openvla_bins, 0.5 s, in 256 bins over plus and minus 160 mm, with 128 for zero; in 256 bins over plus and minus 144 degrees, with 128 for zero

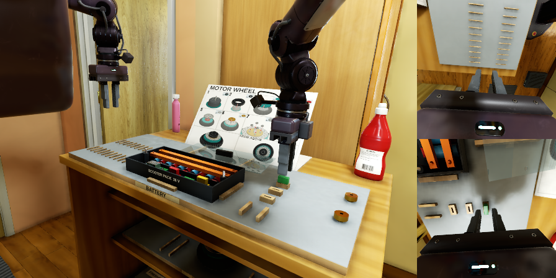R 177 66 600, -3 96 27, 58 -20 79, 23. L -316 -114 845, -3 97 26, -59 19 -79, 23. Base. Camera 280, 3 -96 -26

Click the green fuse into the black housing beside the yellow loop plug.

126 143 132 128 128 128 54 128 128 128 128 128 128 54 128 128 128
